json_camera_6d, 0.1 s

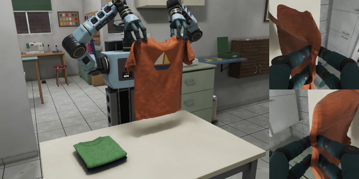R 31 -227 1034, 47 86 -18, -33 36 87, 0, tips 18 -5 132, 19 9 131, -19 9 132, -19 -6 133. L 229 -261 1125, 6 93 -36, 33 -36 -87, 0, tips 18 8 132, 19 -7 133, -19 -6 133, -19 9 133. Base. Camera 548, -4 -96 -27
{"right": {"position": [0.031, -0.227, 1.034], "rotation": [-0.821, 0.350, -0.451, -0.326, 0.360, 0.874], "gripper": 0.000, "thumb": [0.018, -0.005, 0.132], "index": [0.019, 0.009, 0.131], "middle": [-0.019, 0.009, 0.132], "ring": [-0.019, -0.006, 0.133]}, "left": {"position": [0.229, -0.261, 1.125], "rotation": [0.942, 0.065, 0.328, 0.329, -0.361, -0.873], "gripper": 0.000, "thumb": [0.018, 0.008, 0.132], "index": [0.019, -0.007, 0.133], "middle": [-0.019, -0.006, 0.133], "ring": [-0.019, 0.009, 0.133]}, "base": [0.000, 0.000, 0.000]}

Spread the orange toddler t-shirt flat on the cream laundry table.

{"right": {"position": [0.026, -0.266, 1.037], "rotation": [-0.814, 0.338, -0.473, -0.296, 0.459, 0.838], "gripper": 0.000, "thumb": [0.019, 0.023, 0.111], "index": [0.019, -0.032, 0.100], "middle": [-0.019, -0.033, 0.099], "ring": [-0.019, 0.036, 0.097]}, "left": {"position": [0.220, -0.299, 1.126], "rotation": [0.951, 0.052, 0.305, 0.293, -0.466, -0.835], "gripper": 0.000, "thumb": [0.019, -0.023, 0.112], "index": [0.019, 0.036, 0.098], "middle": [-0.019, 0.036, 0.098], "ring": [-0.019, -0.032, 0.100]}, "base": [0.000, 0.000, 0.000]}
